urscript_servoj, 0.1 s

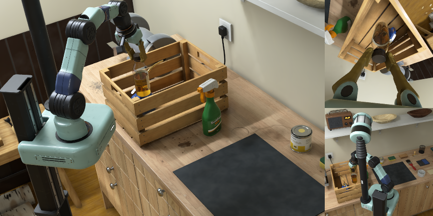R joints -77 29 73 -2 61 6, 156 391 327, 10 28 -96, -95 31 -1, 30. Torso joints 929. Camera 782 -1203 1254, -27 78 -56, 96 26 -11
servoj([-1.3475, 0.5062, 1.2791, -0.0378, 1.0580, 0.1060])
rq_move(179)
set_torso([0.929])

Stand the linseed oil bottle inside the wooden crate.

servoj([-1.3320, 0.5530, 1.4733, 0.0020, 0.8113, -0.0015])
rq_move(254)
